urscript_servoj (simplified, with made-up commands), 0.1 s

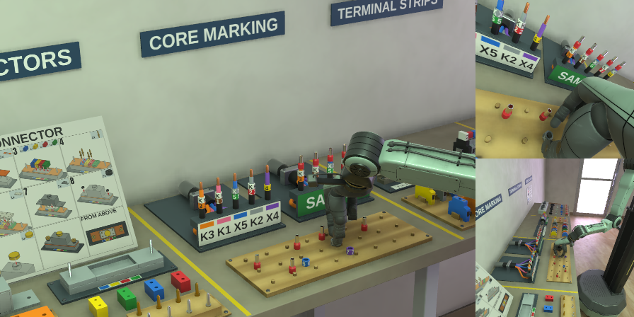R joints -27 1 94 -33 -77 67, 545 127 26, 3 3 -100, 80 -60 0, 12, tips 19 34 148, 20 79 150, 8 52 89, -13 48 79. Torso joints 761. Base. Camera -478 1261 804, 71 -60 -37, -65 -76 -3
servoj([-0.4710, 0.0237, 1.6420, -0.5695, -1.3456, 1.1645])
rq_move(229)
set_thumb([0.019, 0.034, 0.148])
set_index([0.020, 0.079, 0.150])
set_middle([0.008, 0.052, 0.089])
set_ring([-0.013, 0.048, 0.079])
set_torso([0.761])
set_base([0.000, 0.000, 0.0000])

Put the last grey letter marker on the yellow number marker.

servoj([-0.4709, 0.0241, 1.6227, -0.5723, -1.3284, 1.1743])
rq_move(228)
set_index([0.020, 0.078, 0.150])
set_middle([0.007, 0.053, 0.089])
set_base([0.000, 0.000, -0.0005])
